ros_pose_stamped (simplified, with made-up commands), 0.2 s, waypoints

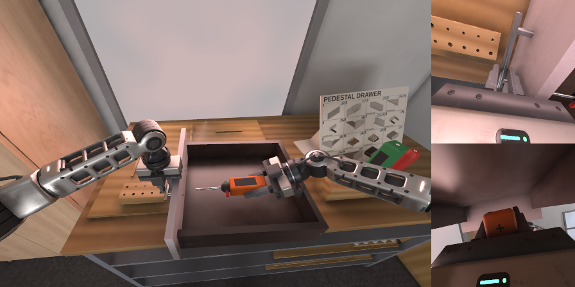R 404 -132 104, 3 89 -45, -100 3 -1, 42. L 431 111 95, -1 -1 -100, -4 -100 1, 20. Base. Camera 124 -8 539, 75 -8 -66, -10 -99 0
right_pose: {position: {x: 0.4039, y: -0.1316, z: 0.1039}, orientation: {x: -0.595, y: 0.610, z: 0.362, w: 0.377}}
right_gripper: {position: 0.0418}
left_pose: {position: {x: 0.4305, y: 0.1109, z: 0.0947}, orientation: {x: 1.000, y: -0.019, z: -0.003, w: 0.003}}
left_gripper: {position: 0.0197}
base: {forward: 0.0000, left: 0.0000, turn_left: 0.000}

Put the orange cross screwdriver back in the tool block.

right_pose: {position: {x: 0.4066, y: -0.1541, z: 0.1423}, orientation: {x: -0.627, y: 0.625, z: 0.320, w: 0.337}}
right_gripper: {position: 0.0319}
left_pose: {position: {x: 0.4305, y: 0.1108, z: 0.0957}, orientation: {x: 1.000, y: -0.020, z: 0.000, w: 0.003}}
left_gripper: {position: 0.0268}
